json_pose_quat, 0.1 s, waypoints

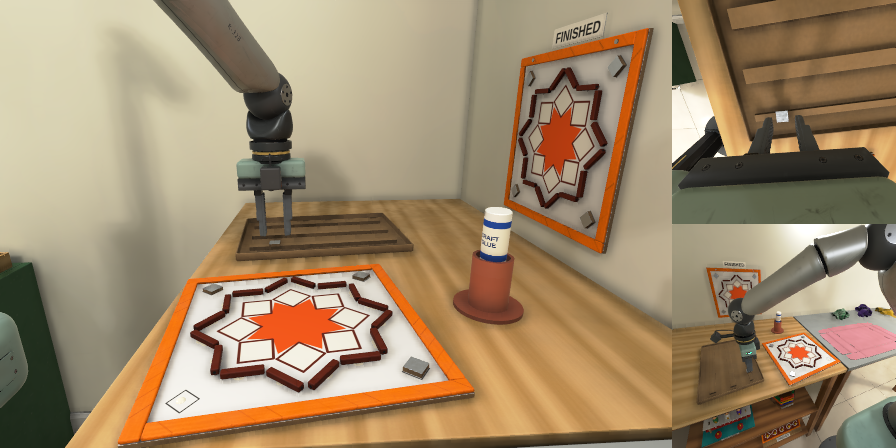R 416 419 823, 0 0 -100, 100 4 0, 31. Base. Camera 492 -230 1024, 5 96 -29, 100 -5 -1
{"arm": {"position": [0.416, 0.419, 0.823], "rotation": [0.000, -0.693, -0.721, 0.000], "gripper": 0.031}, "base": [0.000, 0.000, 0.000]}

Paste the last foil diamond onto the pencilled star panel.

{"arm": {"position": [0.414, 0.424, 0.820], "rotation": [0.001, -0.693, -0.721, -0.001]}}
